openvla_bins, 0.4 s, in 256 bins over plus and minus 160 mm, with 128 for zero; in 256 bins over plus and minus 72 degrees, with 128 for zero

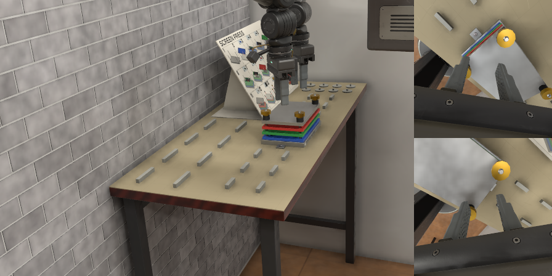R 284 -171 1634, 8 93 35, -37 -29 88, 42. L 211 -112 1492, 9 93 35, -18 -33 93, 42. Base. Camera 569, -9 -93 -35

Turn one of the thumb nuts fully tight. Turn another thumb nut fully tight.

142 129 121 122 67 105 97 113 127 135 123 71 107 98 128 128 128
